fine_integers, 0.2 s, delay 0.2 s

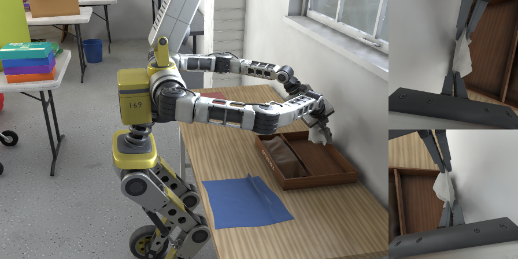R 672 -98 158, 52 44 -73, 82 -2 57, 4. L 674 -3 159, 53 -36 -77, -82 2 -58, 5. Base. Camera -98 -1363 866, 17 87 -47, 98 -19 0
67218,-9812,15800,18682,21215,10981,416,67429,-322,15871,-18362,21109,-9756,494,0,0,0

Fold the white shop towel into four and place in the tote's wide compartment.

67213,-9834,15817,18664,21209,10999,0,67428,-289,15873,-18363,21103,-9745,688,-2,1,3
